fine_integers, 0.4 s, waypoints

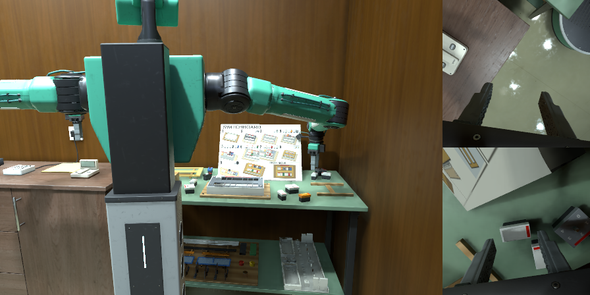R 547 -689 67, 0 0 -100, 85 -53 0, 56. L 440 412 257, 0 0 -100, -96 -27 0, 62. Base. Camera -892 -184 459, 98 -3 -20, -3 -100 -2
54717,-68853,6687,27504,15144,-28,5588,43959,41184,25718,25037,-18976,-94,6188,0,0,0

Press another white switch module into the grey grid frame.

54447,-68910,3666,27510,15149,-38,5588,43995,41183,25702,25030,-18969,-87,6188,0,2,0
